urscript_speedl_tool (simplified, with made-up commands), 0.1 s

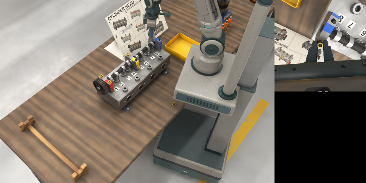R 80 1109 1253, 1 100 -1, -13 -1 -99, 12. Base. Camera 1312, 0 80 61, 100 0 0

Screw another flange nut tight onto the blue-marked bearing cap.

speedl(in_tool([0.000, 0.000, 0.000, -0.01, 0.00, 1.19]), a=5)
rq_move(241)
set_base([0.000, 0.000, 0.00])
